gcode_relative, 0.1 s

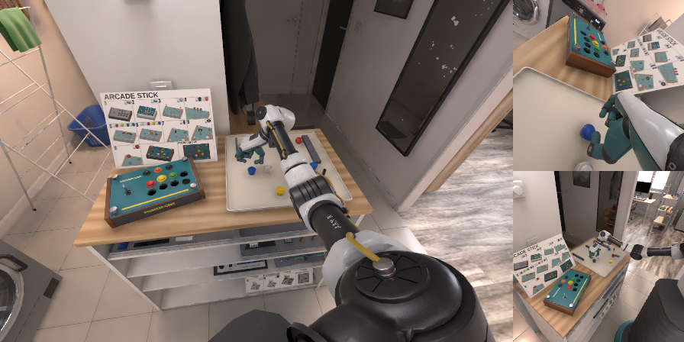R 574 -429 60, -1 0 -100, 72 70 0, 16, tips 17 25 106, 17 69 107, 6 44 74, -10 40 66, -22 39 59. Base. Head -38 42. Camera 71 -57 611, 57 -45 -69, -61 -79 1

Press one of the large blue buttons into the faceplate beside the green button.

G91 G1 X0.0 Y-0.3 Z-0.1 A0.0 B0.0 C0.0 S16.4
